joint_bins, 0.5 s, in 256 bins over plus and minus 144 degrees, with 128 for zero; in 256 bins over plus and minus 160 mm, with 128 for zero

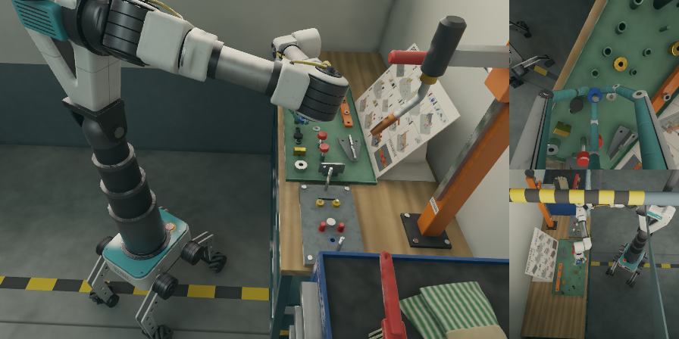R joints 54 69 -72 112 65 -77 105, 517 -398 834, 10 -4 -99, 48 -87 9, 25, tips 0 -17 199, 16 10 199, -18 11 200. Torso joints 398. Base. Camera -412 -741 1583, 60 35 -72, 52 -86 2

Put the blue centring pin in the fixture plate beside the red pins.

122 145 128 140 129 137 123 13 128 131 127 123 125 126 133 125 126 128 128 128 128
